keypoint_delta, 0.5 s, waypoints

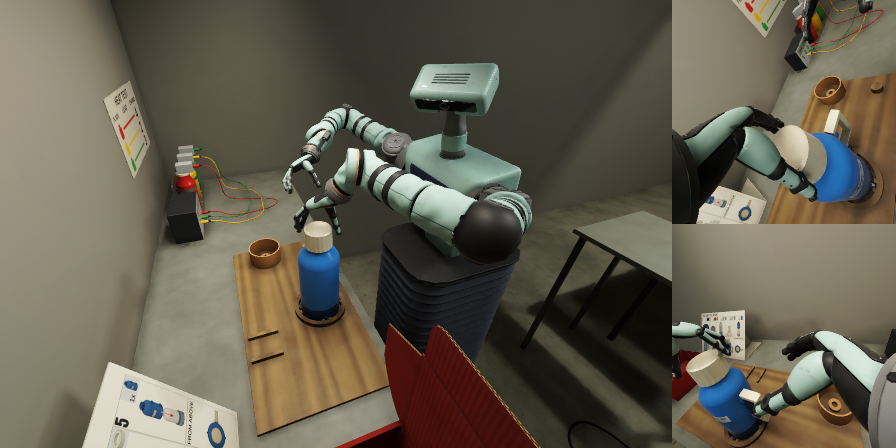R -92 397 820, 29 56 -78, -94 1 -34, 73, tips 12 -4 105, 18 82 105, 4 82 105. L -38 422 629, 1 100 0, 97 -1 -23, 81, tips 12 10 103, 18 -89 104, 3 -89 106. Base. Camera 707, 0 54 84, 100 -1 0

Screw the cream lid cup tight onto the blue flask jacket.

R499500501505500502497500499t500499500m500501500 L497499501485501578512499420t500500501i500501501m500500500 B500500500
